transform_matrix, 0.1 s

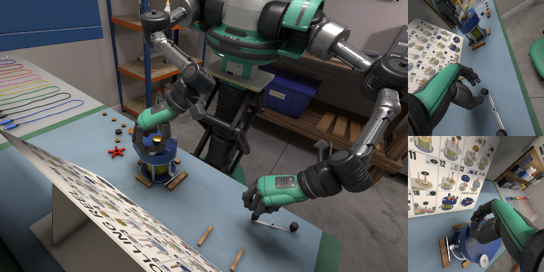R 564 48 148, 2 -2 -100, 72 -69 3, 17, tips 13 30 124, 24 62 125, 6 62 125, -10 42 57, -22 41 51. L 487 351 83, 0 -3 -100, -35 94 -3, 31, tips 15 -24 124, 24 -70 126, 6 -70 125, -10 -40 66, -22 -39 59. Base. Camera 857 358 525, -70 -38 -60, -56 82 12
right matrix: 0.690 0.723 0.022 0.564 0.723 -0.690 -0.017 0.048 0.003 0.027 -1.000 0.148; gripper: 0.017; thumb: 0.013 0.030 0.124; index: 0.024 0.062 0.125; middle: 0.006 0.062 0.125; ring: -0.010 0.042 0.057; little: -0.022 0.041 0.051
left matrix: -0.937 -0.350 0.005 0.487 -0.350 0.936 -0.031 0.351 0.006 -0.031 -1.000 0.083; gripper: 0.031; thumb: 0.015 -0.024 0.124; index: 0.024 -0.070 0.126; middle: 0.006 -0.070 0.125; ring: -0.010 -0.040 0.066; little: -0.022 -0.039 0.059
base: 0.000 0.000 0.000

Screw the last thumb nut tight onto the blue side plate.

right matrix: 0.698 0.716 0.015 0.563 0.716 -0.697 -0.022 0.047 -0.005 0.026 -1.000 0.147; gripper: 0.019; thumb: 0.014 0.028 0.124; index: 0.024 0.063 0.124; middle: 0.006 0.063 0.124; ring: -0.010 0.041 0.057; little: -0.022 0.041 0.052
left matrix: -0.937 -0.350 0.004 0.487 -0.350 0.936 -0.031 0.350 0.007 -0.030 -1.000 0.083; thumb: 0.015 -0.023 0.124; little: -0.021 -0.039 0.059
